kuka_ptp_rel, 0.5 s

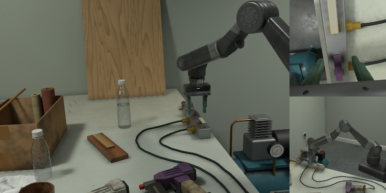R joints -48 57 54 0 69 34, 547 442 83, 0 0 -100, -24 97 0, 58. Torso joints 424. Camera -757 447 503, 95 17 -26, 16 -99 -5

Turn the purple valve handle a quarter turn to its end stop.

PTP_REL {A1 -0.08, A2 0.69, A3 0.88, A4 -0.14, A5 -1.75, A6 0.09}
GRIP(0.0)
